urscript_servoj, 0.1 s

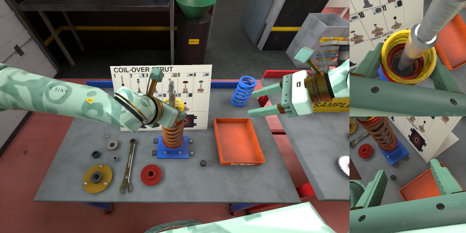R joints 90 96 -91 131 118 -49 -17, 400 -294 314, 41 57 -71, 82 -58 1, 70. L joints 100 19 -108 119 54 -65 94, 455 -61 267, 51 -50 -70, -71 -71 -1, 70. Torso joints 317. Base. Head -10 53. Camera 147 -13 645, 59 -11 -80, -17 -98 0
servoj([1.5766, 1.6826, -1.5805, 2.2949, 2.0627, -0.8486, -0.2968]) # right
rq_move(93) # right
servoj([1.7414, 0.3357, -1.8889, 2.0839, 0.9429, -1.1259, 1.6492]) # left
rq_move(93) # left
set_torso([0.317])
set_base([0.000, 0.000, 0.0000])
set_head([-0.1755, 0.9242])

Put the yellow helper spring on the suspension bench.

servoj([1.5765, 1.6834, -1.5805, 2.2955, 2.0629, -0.8484, -0.2973]) # right
servoj([1.7599, 0.3373, -1.8807, 2.0909, 0.9679, -1.1291, 1.6457]) # left
rq_move(116) # left
set_head([-0.1731, 0.9256])
